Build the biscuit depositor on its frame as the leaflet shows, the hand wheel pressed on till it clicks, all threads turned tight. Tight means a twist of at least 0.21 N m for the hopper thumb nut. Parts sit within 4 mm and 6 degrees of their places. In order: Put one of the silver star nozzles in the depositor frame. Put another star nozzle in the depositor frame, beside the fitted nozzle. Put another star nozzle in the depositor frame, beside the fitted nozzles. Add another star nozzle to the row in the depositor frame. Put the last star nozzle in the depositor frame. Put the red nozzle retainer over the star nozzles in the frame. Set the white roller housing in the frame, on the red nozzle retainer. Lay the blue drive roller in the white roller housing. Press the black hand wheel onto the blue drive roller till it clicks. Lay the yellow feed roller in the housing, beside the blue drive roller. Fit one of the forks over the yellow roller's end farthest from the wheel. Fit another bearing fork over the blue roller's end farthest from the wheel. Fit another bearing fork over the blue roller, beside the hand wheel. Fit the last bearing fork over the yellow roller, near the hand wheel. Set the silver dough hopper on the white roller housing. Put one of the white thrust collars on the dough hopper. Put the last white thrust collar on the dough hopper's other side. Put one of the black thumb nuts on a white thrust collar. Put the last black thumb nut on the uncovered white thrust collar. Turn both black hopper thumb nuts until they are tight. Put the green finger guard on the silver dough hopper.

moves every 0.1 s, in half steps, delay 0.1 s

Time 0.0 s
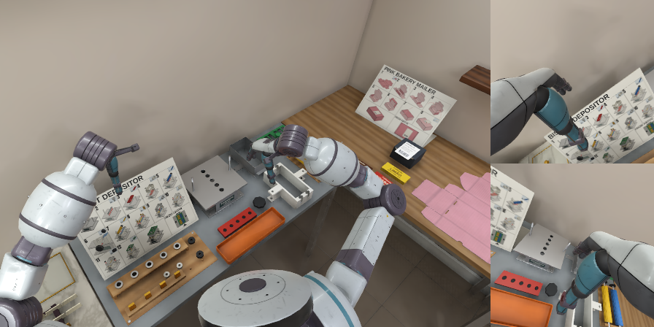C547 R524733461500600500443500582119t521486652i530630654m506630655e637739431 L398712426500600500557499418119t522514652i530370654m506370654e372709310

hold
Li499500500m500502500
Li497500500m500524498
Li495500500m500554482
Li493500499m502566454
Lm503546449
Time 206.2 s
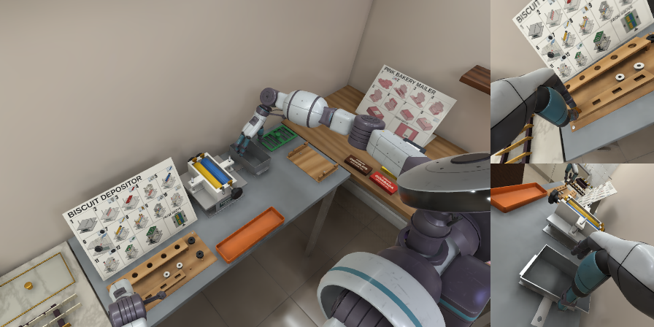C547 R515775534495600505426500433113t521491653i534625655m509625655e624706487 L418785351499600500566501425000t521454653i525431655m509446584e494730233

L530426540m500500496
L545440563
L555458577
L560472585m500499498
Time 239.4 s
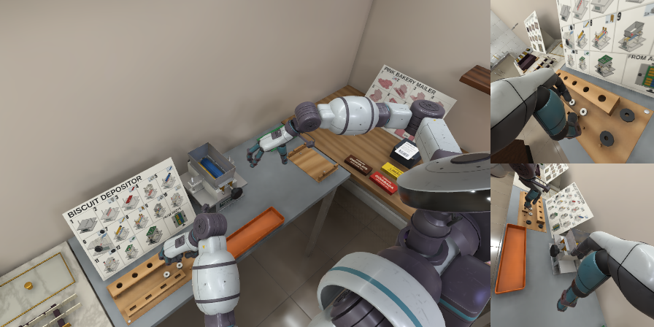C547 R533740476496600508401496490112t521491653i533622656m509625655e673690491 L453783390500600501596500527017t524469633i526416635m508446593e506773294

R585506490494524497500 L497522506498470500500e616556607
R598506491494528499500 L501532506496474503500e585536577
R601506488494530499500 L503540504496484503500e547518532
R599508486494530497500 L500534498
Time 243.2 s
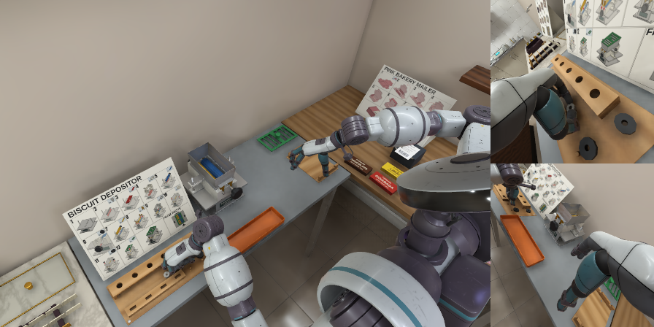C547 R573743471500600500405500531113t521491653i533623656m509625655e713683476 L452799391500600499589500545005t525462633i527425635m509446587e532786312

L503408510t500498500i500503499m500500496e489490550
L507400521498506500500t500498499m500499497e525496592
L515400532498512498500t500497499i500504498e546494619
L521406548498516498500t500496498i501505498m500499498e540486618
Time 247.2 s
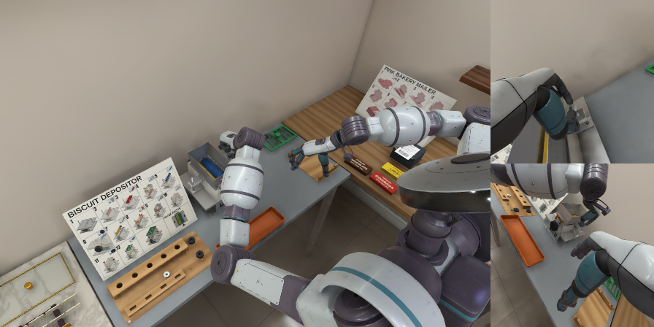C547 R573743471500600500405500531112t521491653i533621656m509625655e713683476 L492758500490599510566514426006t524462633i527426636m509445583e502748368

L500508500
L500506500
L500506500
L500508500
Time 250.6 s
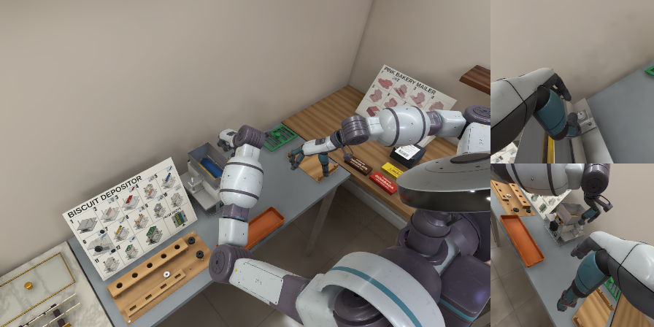C547 R573743471500600500405500531112t521491653i533621656m509625655e713683476 L492748499490599510564515425019t524469633i525414635m509446592e499744369

L466434428496526503500
L458462411496534503500
L454496401494538503500
L452516400494538503500
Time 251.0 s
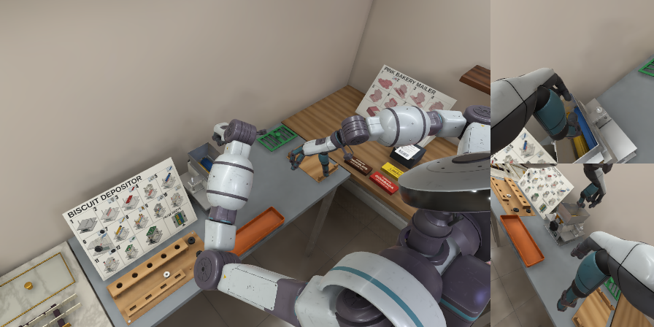C547 R573743471500600500405500531112t521491653i533621656m509625655e713683476 L485736483488599511547515413019t524469633i525414635m509446592e486742353

L452530402494538503500
L454540401494538503500
L454542401494538501500
L454542399496538501500
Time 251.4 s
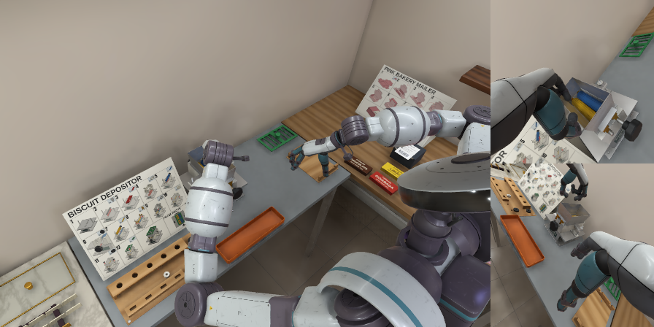C547 R573743471500600500405500531112t521491653i533621656m509625655e713683476 L476741465488599510524513404019t524469633i525414635m509446592e479744334

L454540399496536503500
L454542401496536503500
L454540401494538503500
L454542401494538501500
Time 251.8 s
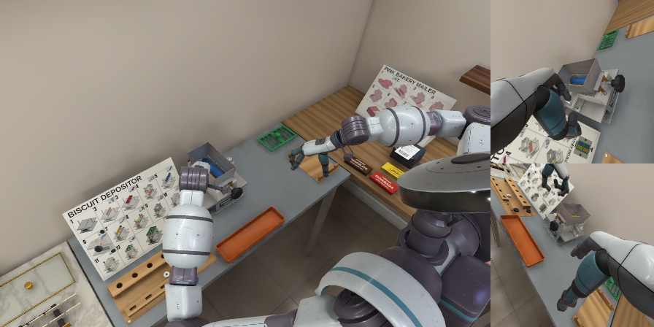C547 R573743471500600500405500531112t521491653i533621656m509625655e713683476 L466751441487599511493510401019t524469633i525414635m509446592e472741303

L454542401494538501500
L454542401494536503500
L452542400494536503500
L454542399494538503500
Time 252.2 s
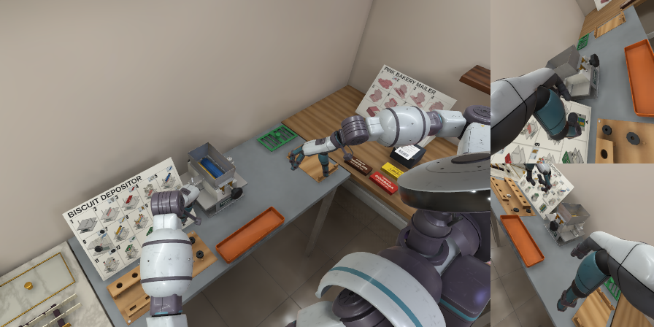C547 R573743471500600500405500531112t521491653i533621656m509625655e713683476 L456759420487599511465506406019t524469633i525414635m509446592e471735283

L454542401494538503500
L454542401494538503500
L455548403494536503500
L457558409494534503500
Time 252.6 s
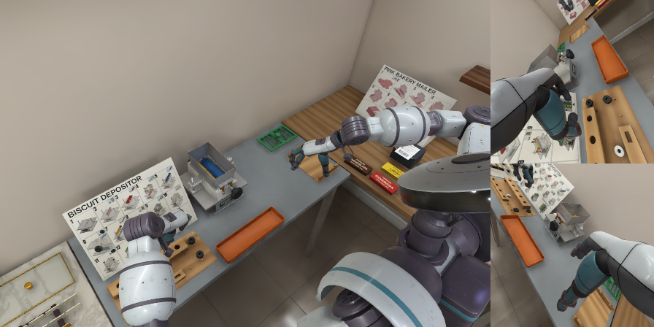C547 R573743471500600500405500531112t521491653i533621656m509625655e713683476 L448766402488598512443503418019t524469633i525414635m509446592e471731272

L465574424494528501500
L474590443494520501500
L485590466496512501500
L494570487
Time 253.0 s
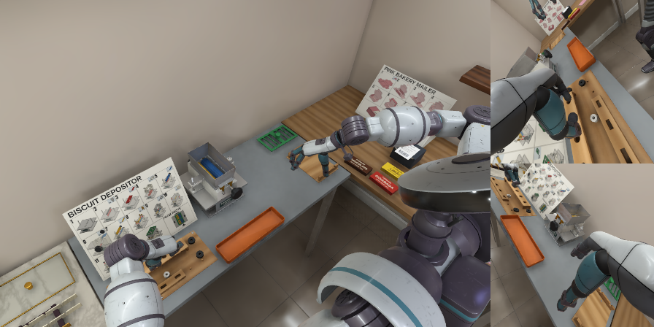C547 R573743471500600500405500531112t521491653i533621656m509625655e713683476 L441781386489599512427500431019t524469633i525414635m509446592e473730265

L497542496
L500518498
hold
hold
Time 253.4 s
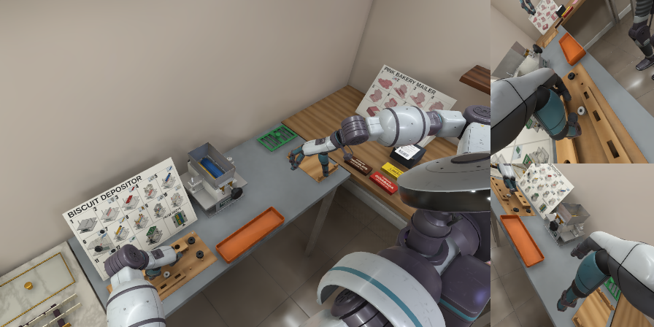C547 R573743471500600500405500531112t521491653i533621656m509625655e713683476 L440791384489599512426500433019t524469633i525414635m509446592e475733266

hold
L499514494500500502500t500499500i500501500
L498528488502500502500t500497499i500503499m500500498
L499534490t500499500i500501500m500500501
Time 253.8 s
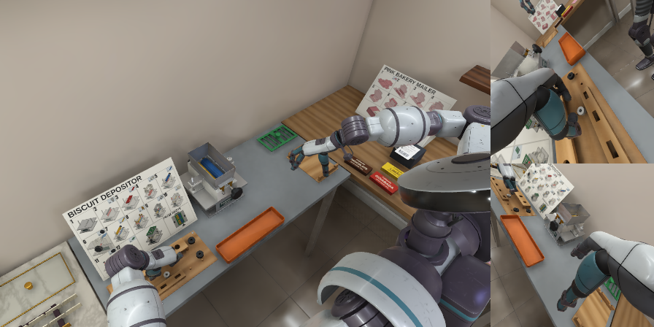C547 R573743471500600500405500531112t521491653i533621656m509625655e713683476 L440793383488599512426499433018t524469633i525415635m509446592e476734264

L499532496m500500501
L500528500
L500526500
L500514500
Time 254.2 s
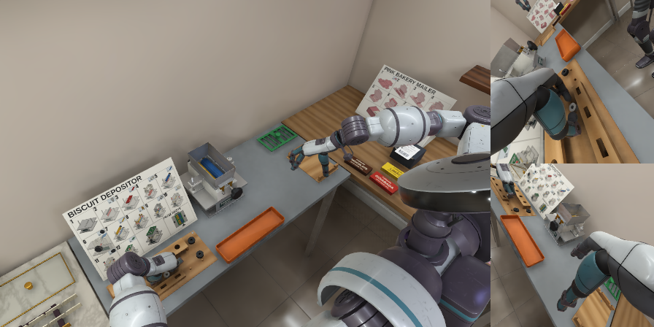C547 R573743471500600500405500531112t521491653i533621656m509625655e713683476 L439799382488599512426500433017t524468633i525415635m509446593e477735265

hold
hold
L500500500
Lt500499500i500502500
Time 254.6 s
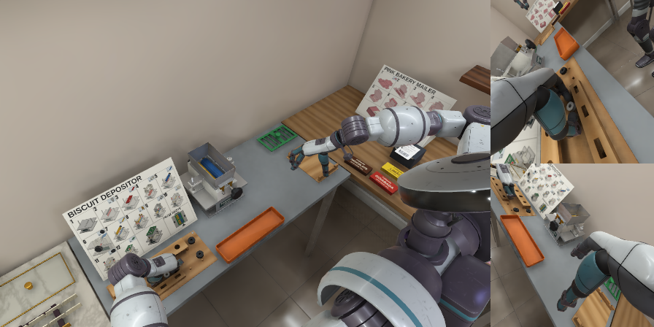C547 R573743471500600500405500531112t521491653i533621656m509625655e713683476 L439800382488598512426499433017t524468633i525415635m509445593e477736265

Lt500495500i501505500
hold
Li501505500
Li500505500
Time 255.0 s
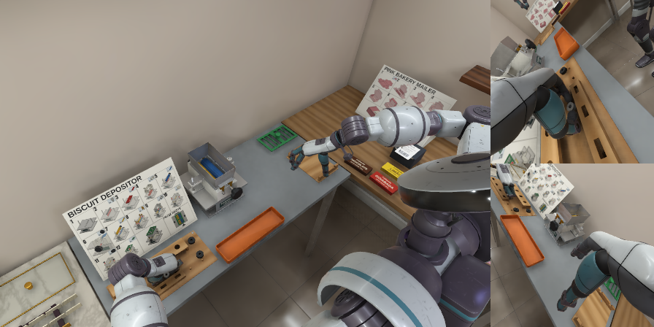C547 R573743471500600500405500531112t521491653i533621656m509625655e713683476 L439801382488598512426499433010t524464634i526421635m509445593e477736265

Lt500499500i500505500
Lt500498500i501505500
Lt500497500i500502500
Lt500500499i500501499m500500499
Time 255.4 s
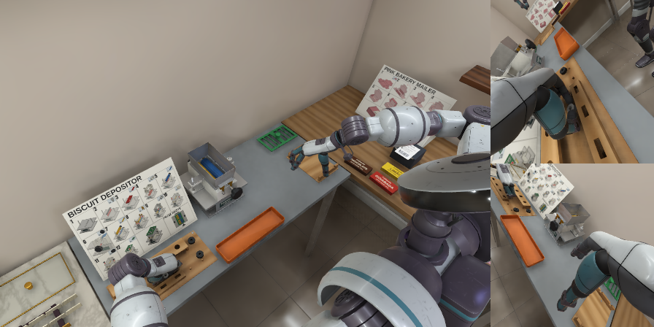C547 R573743471500600500405500531112t521491653i533621656m509625655e713683476 L439800382488598512426499433007t524463634i527425636m509445593e477736265

Lt500498498i500503498m500500496
Lt501497498i501504498
Lm500500496
L500496500t501495499i501505499m500500496
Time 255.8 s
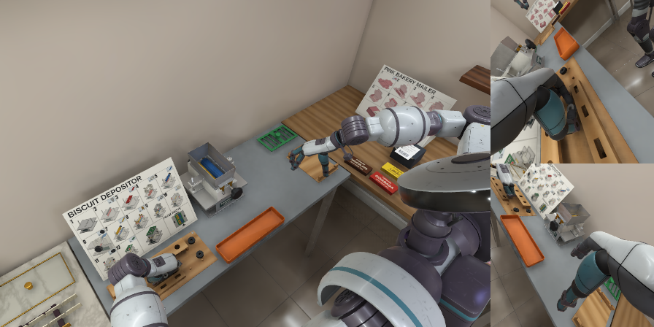C547 R573743471500600500405500531112t521491653i533621656m509625655e713683476 L439801382488598512426499433006t524462633i527426635m509445589e477736265

L501474504m500500496
L502450512500494500500t500494498m500500496
L507434533500482500500t500496499i500503499m500500496
L511434553500472500500t500497499i500502499m500500496e487486510
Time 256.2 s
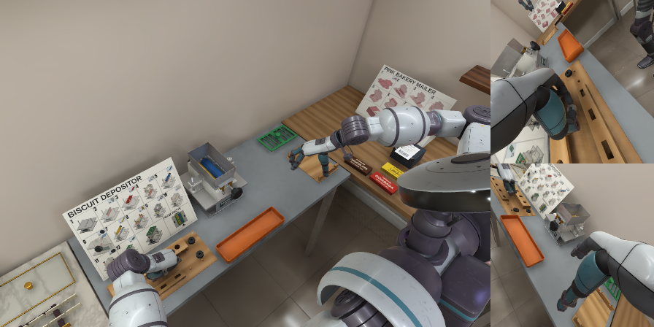C547 R573743471500600500405500531112t521491653i533621656m509625655e713683476 L440793384487598512428499430006t524462633i527427635m509445584e476734265

L513442567502466500500m500500498
L514454573502464500500m500500501
L516462574502462500500t501496498i501503499m500500501
L514462573502462502500m500499500
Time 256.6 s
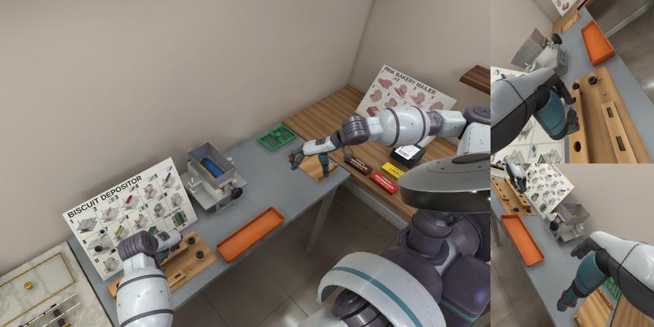C547 R573743471500600500405500531112t521491653i533621656m509625655e713683476 L443781400485599508451499413006t524462634i527427635m509445582e474734271

L514462573502462502500t501495498i501504498m500499498
R500500500 L516460574502462500500m500499497
L516460574500460500500t501494498i500505498
L514462573500462502500
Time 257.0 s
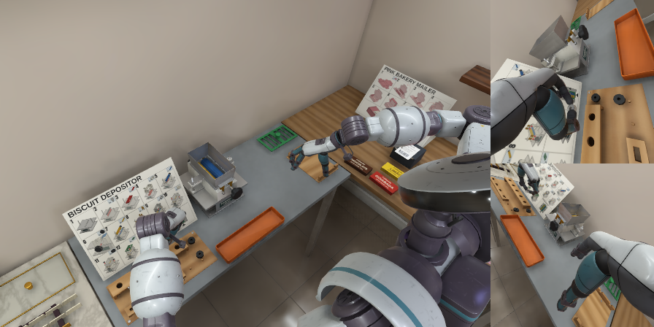C547 R573743471500600500405500531112t521491653i533621656m509625655e713683476 L446773415483599503478499402006t524462633i527427635m509444580e473738282

L514462573502462502500m500500499
L514460573502462502500
L516460574500462502500
L516462574500462502500
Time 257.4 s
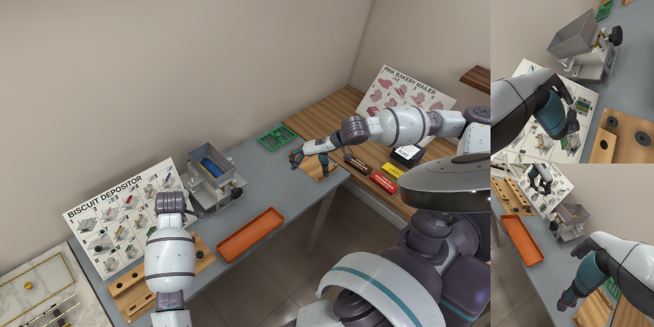C547 R573743471500600500405500531112t521491653i533621656m509625655e713683476 L448765429483599499503500400006t524462634i527427635m509444579e473740294

L514462575500462502500
L514462573500462502500
L516462573500462500500
L514462573500460500500
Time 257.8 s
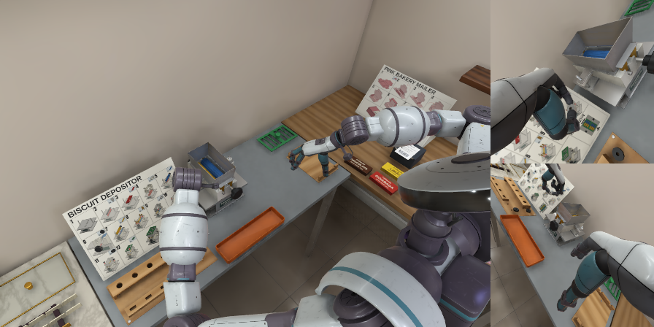C547 R573743471500600500405500531112t521491653i533621656m509625655e713683476 L452756446484599494534500406006t524462634i527427635m509444579e475743319

L514462575498460502500
L516468574498462502500
L516488571500464502500
L512512561500468502500
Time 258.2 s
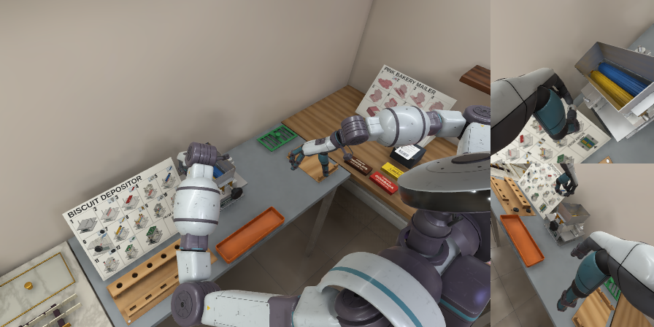C547 R573743471500600500405500531112t521491653i533621656m509625655e713683476 L455750460487599490557500418006t524462634i527427635m509444579e478741336

L507534539498480502500
L502538516498492502500
L500528502t501495498i501504498
L500512498
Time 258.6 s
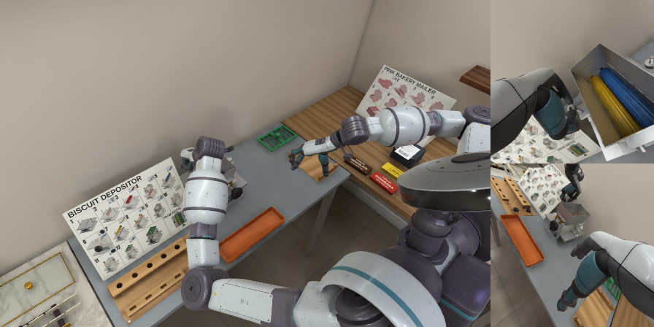C547 R573743471500600500405500531112t521491653i533621656m509625655e713683476 L456756467488598488567499426006t524462634i527427635m509444579e483742347

Lt501497499i500502499m500500501
L500502500m500501503
hold
L497504505495500495500m500501503
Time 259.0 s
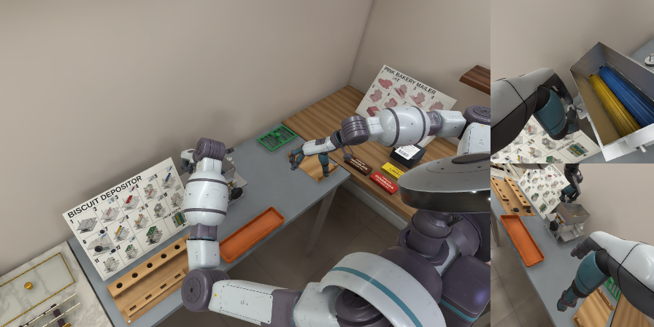C547 R573743471500600500405500531112t521491653i533621656m509625655e713683476 L456757467487598488567500426006t524462634i527427635m509445581e483743347

L497506506490500487500
L497506506490500485500
L497506506490500487500
L499506504
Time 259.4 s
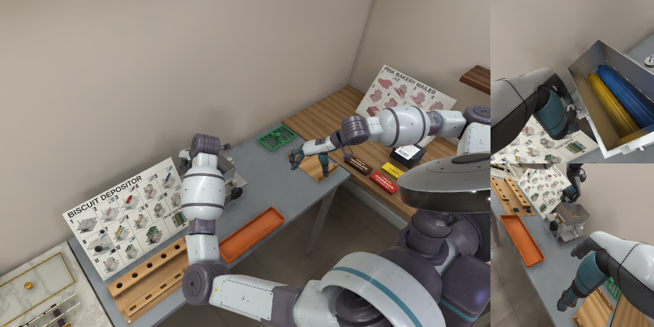C547 R573743471500600500405500531112t521491653i533621656m509625655e713683476 L455758468495598482566490426005t524462634i527427635m509445583e484741350

L498504500498500498500
L500506498
L500506500
L500506500
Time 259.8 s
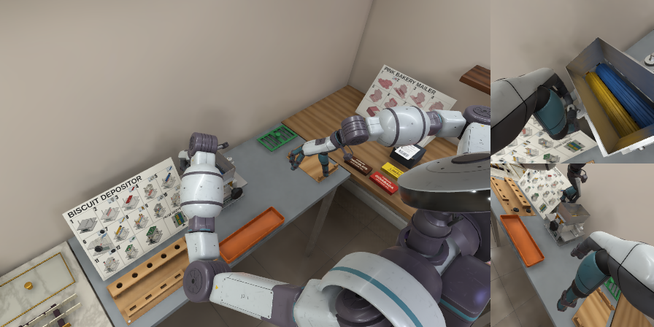C547 R573743471500600500405500531112t521491653i533621656m509625655e713683476 L455759468497598480566487426005t524462634i527427635m509445583e484740352

L500506500
L500506500
L500506500
hold
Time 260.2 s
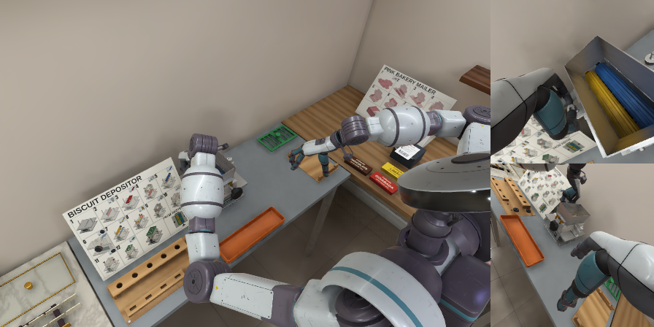C547 R573743471500600500405500531112t521491653i533621656m509625655e713683476 L455760468497598480566487426005t524462634i527427635m509445583e484740352

hold
hold
L500510500
L500520500
L500524500
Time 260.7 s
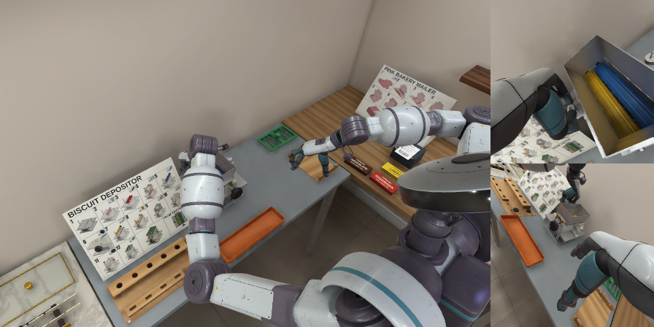C547 R573743471500600500405500531112t521491653i533621656m509625655e713683476 L455761468497598480566487426005t524462634i527427635m509445583e484741352

L500520500
L500512500
hold
Lm500500501
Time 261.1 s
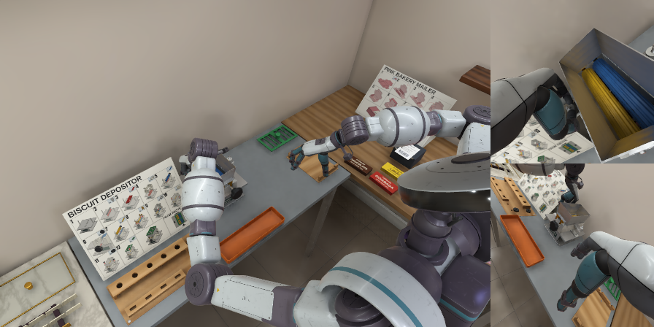C547 R573743471500600500405500531112t521491653i533621656m509625655e713683476 L455765468497598480566487426005t524462634i527427635m509445583e485742351

hold
Lt501498499i500502499
Lt500499500i500501500
Lt500501500i500499500m500500499
hold
